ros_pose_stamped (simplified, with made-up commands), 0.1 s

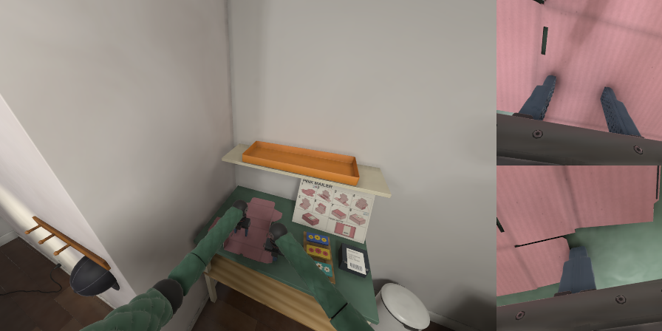R 707 -96 12, 0 0 -100, -27 -96 0, 0. L 855 104 15, 0 0 -100, -27 -96 0, 60. Base. Camera 150 6 909, 86 6 -50, 7 -100 0
right_pose: {position: {x: 0.7072, y: -0.0961, z: 0.0121}, orientation: {x: 0.991, y: -0.136, z: -0.001, w: 0.001}}
right_gripper: {position: 0.0000}
left_pose: {position: {x: 0.8551, y: 0.1044, z: 0.0148}, orientation: {x: -0.991, y: 0.134, z: -0.001, w: 0.000}}
left_gripper: {position: 0.0601}
base: {forward: 0.0000, left: 0.0000, turn_left: 0.000}

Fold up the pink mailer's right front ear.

right_pose: {position: {x: 0.7088, y: -0.0924, z: 0.0136}, orientation: {x: 0.991, y: -0.136, z: -0.001, w: 0.001}}
left_pose: {position: {x: 0.8535, y: 0.1040, z: 0.0023}, orientation: {x: -0.991, y: 0.136, z: -0.001, w: 0.000}}
left_gripper: {position: 0.0602}
base: {forward: 0.0001, left: 0.0000, turn_left: 0.000}
